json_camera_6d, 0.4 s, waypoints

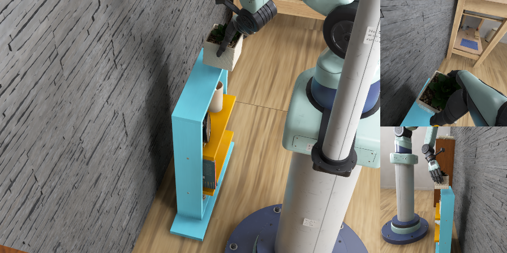R 101 -247 1572, -44 59 68, 27 -63 73, 96, tips 15 -6 124, 20 106 121, 3 105 125, -12 105 121, -28 103 102. Camera 1608, -2 -68 -73
{"arm": {"position": [0.101, -0.247, 1.572], "rotation": [-0.857, -0.502, -0.115, 0.273, -0.632, 0.726], "gripper": 0.096, "thumb": [0.015, -0.006, 0.124], "index": [0.020, 0.106, 0.121], "middle": [0.003, 0.105, 0.125], "ring": [-0.012, 0.105, 0.121], "little": [-0.028, 0.103, 0.102]}}

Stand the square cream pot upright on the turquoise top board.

{"arm": {"position": [0.064, -0.251, 1.586], "rotation": [-0.857, -0.502, -0.118, 0.273, -0.635, 0.722], "gripper": 0.082, "thumb": [0.009, 0.021, 0.125], "index": [0.019, 0.102, 0.122], "middle": [0.006, 0.077, 0.124], "ring": [-0.012, 0.094, 0.123], "little": [-0.027, 0.102, 0.103]}}
